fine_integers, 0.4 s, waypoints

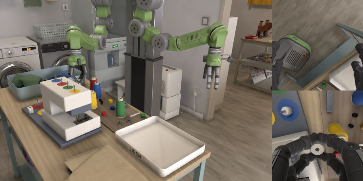R 437 -12 955, 1 1 -100, -95 30 0, 0, tips 19 -6 145, 18 5 145, -18 5 145, -18 -5 145. L 47 587 998, 0 0 -100, 84 55 0, 126, tips 18 74 147, 18 -74 147, -18 -74 147, -18 74 147. Base. Camera 1152 1040 1422, -70 -60 -39, -66 75 1
43739,-1226,95542,-18541,25206,89,0,1873,-564,14547,1842,535,14536,-1842,545,14519,-1842,-545,14526,4661,58696,99757,14929,27630,-32,12610,1842,7400,14657,1842,-7405,14655,-1842,-7405,14655,-1842,7408,14654,0,0,0

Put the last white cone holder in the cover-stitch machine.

50412,-9745,99539,-17522,26071,11,0,1798,525,14026,1842,-1131,13709,-1842,-1116,13713,-1842,1130,13653,4648,58693,99763,14938,27647,-30,12610,1842,7401,14657,1842,-7406,14654,-1842,-7406,14654,-1842,7408,14654,14,8,-1
